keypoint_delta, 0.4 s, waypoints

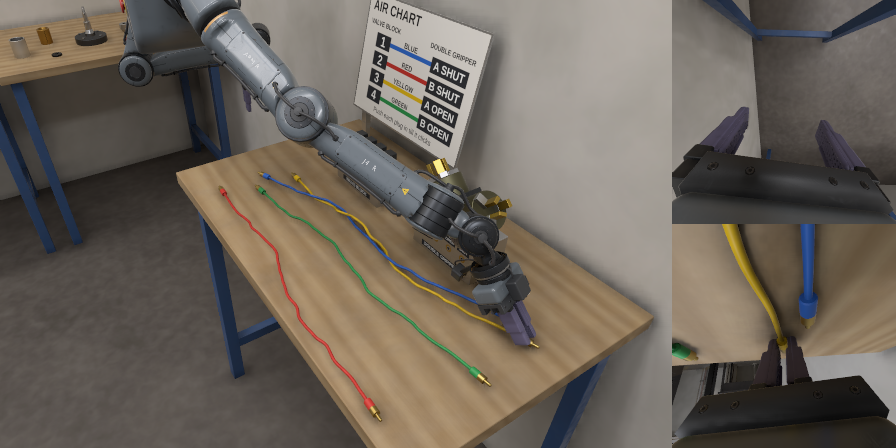R 329 729 628, 46 79 -40, 65 0 76, 13. L -231 705 1557, 0 100 0, -92 0 -39, 94. Base. Camera 747, 0 61 80, 100 1 0

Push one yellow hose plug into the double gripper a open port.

R488470506513501516495501499 L500500500 B500500500
